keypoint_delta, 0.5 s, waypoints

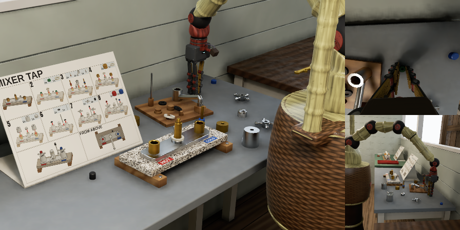R 123 785 2054, 1 100 -1, 67 0 74, 19. Base. Camera 810, 2 40 92, 100 -4 0

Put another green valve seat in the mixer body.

R500408476512500513487500485 B500500500
